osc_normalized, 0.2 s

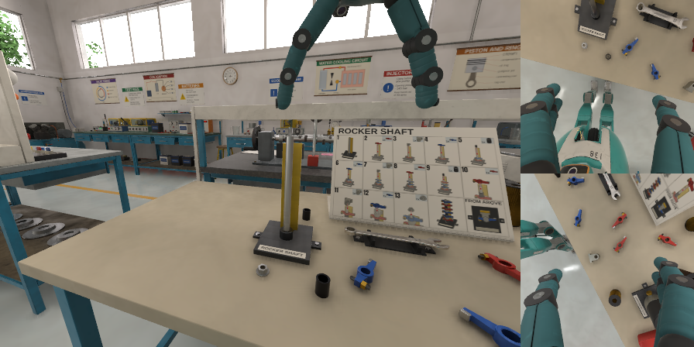R 446 -560 311, 5 29 -96, 79 -60 -14, 126, tips 0 -75 146, 12 74 147, -12 74 147. L 433 -72 310, 0 0 -100, 0 -100 0, 126, tips 0 75 145, 12 -74 147, -12 -74 147. Base. Head 5 15. Camera 200 8 282, 96 8 -26, 9 -100 0

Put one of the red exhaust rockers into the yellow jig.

[0.135, 0.065, -0.053, -0.077, 0.159, -0.282, -1.00, 0.000, 0.000, 0.000, 0.000, 0.000, 0.000, 0.000, 0.000, 0.000, 0.000, 0.000, 0.000, 0.000, 0.000, 0.000, -1.00, 0.000, 0.000, 0.000, 0.000, 0.000, 0.000, 0.000, 0.000, 0.000, 0.000, 0.000, 0.000, 0.000, 0.000]
